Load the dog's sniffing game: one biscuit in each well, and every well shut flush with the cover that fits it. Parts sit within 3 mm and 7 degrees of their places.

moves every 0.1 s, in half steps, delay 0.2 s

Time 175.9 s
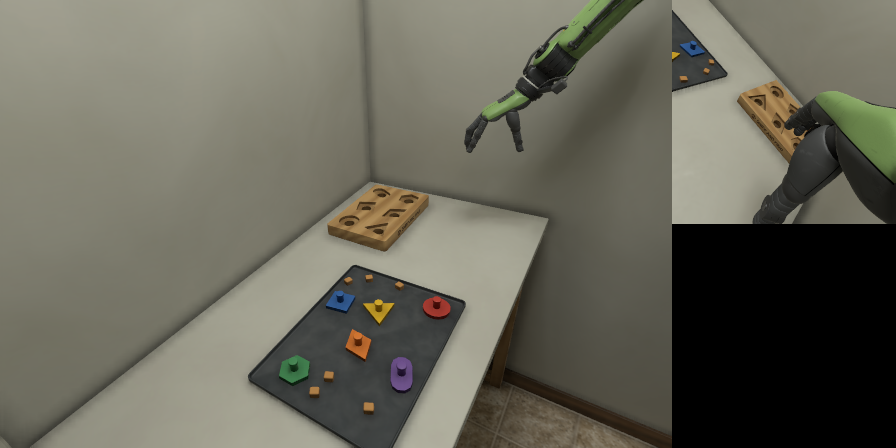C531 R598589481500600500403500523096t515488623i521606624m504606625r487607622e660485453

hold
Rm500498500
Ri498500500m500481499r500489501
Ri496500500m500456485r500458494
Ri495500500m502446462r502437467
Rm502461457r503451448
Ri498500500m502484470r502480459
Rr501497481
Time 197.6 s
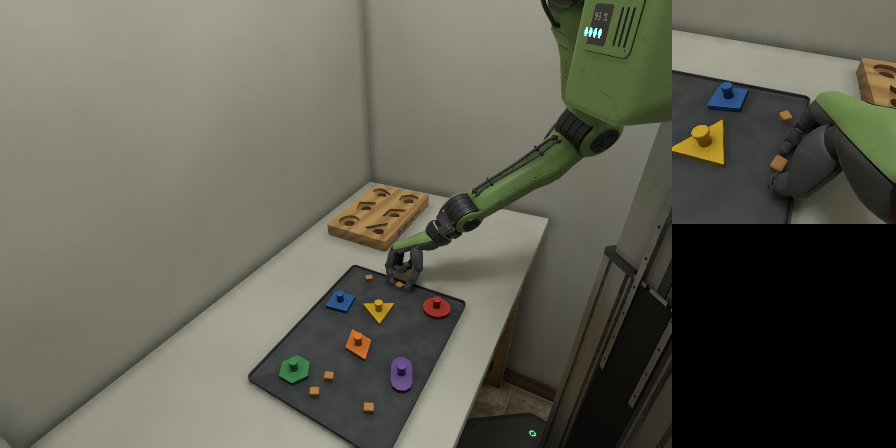C531 R531649429473588461420502560015t515525624i516567626m506544574r490540566e624564435

hold
Rt500505500i500494500
Rt500504500i500494500
Rt499500500i500498500
Rt500505498i500495498
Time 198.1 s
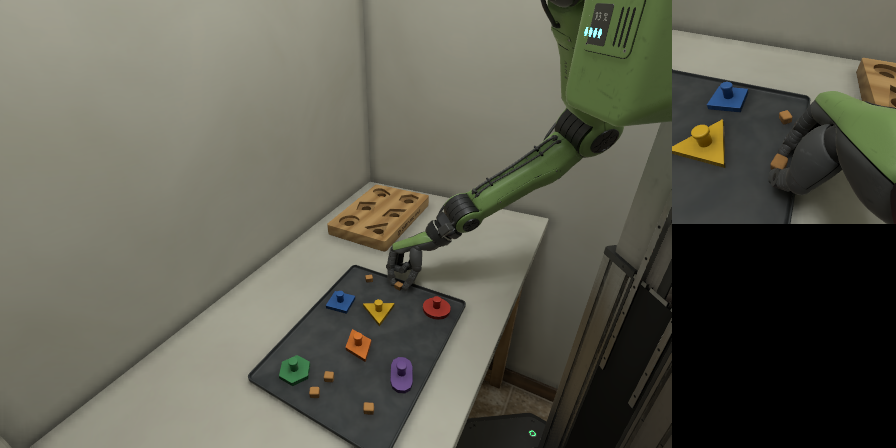C531 R531649429473588461420502560007t515531625i516563626m506544574r490540566e624564435

Rt501509497i501491497m500500497r500500497
Rt501511497i501491497
Rt501506499i501495499m500500497r500500497
Rt501504499i501496499m500500497r500500497
Rm500500497
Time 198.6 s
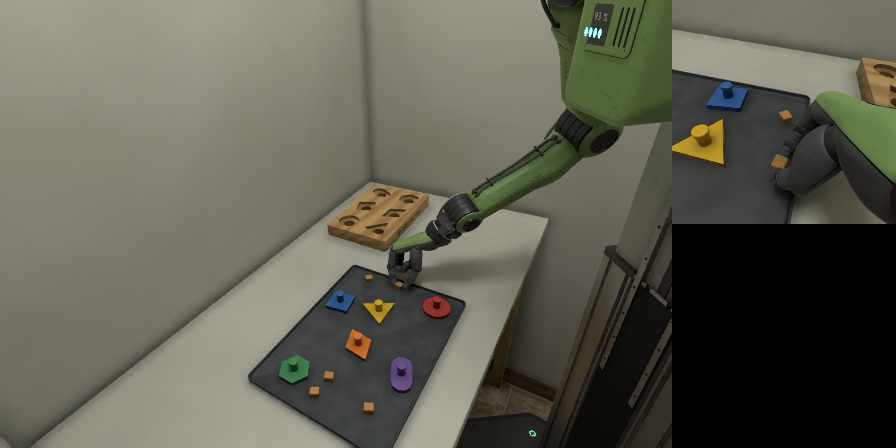C531 R531649429473588461420502560005t515532624i515561625m506544572r490540563e624564435

Rm500500497r500501498
hold
R500492500500500503500
R500476500499496506500
R500462514500494507500
R496454535501492509500
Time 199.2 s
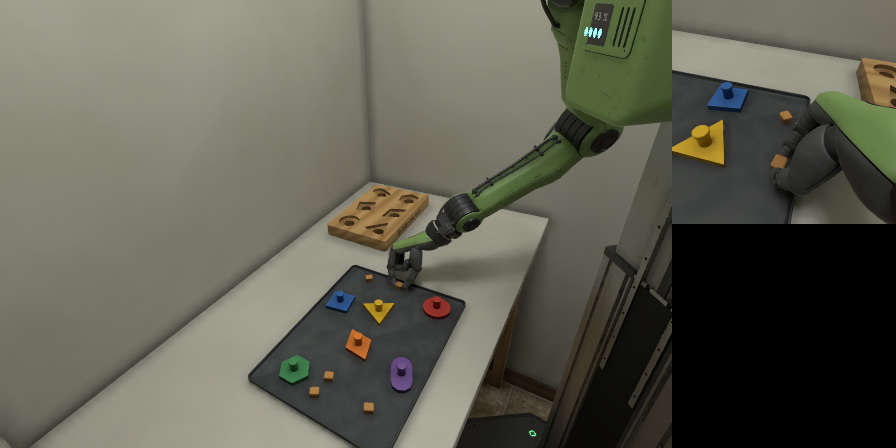C531 R531648429472588461420502560006t515531624i516561626m506544568r490541560e625563436

R492456565503494508500
R488468593502498503500
R485484609502506499500
R482494619501516494500
R482498619501522494500
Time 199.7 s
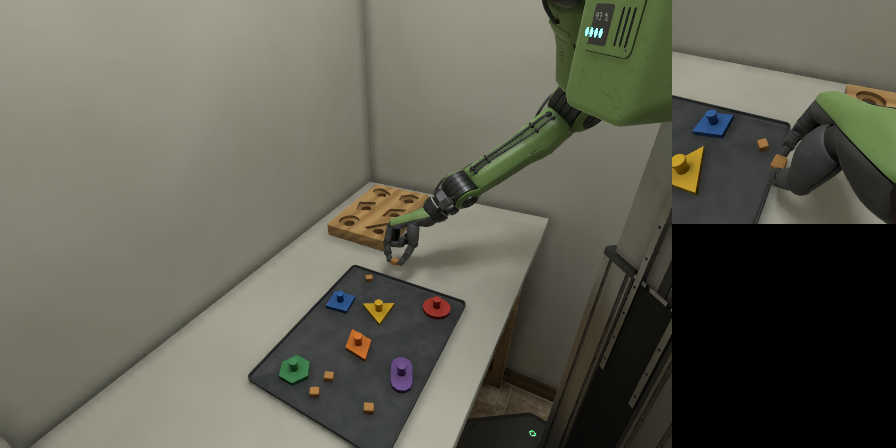C531 R529638442470587461417496556006t515531624i516561626m506544568r490541560e624555451

R482502616499526496500t501506499i500495498m500500499r500500499
R484506605498528497500t501507499i500493498m500500498r500501498
R487506588499528498500t501508498i501492498m500500497
R489508567499524498500t501509497i501491497r500501498
R493510545499520498500t501508498i501492498m500501498r500501498
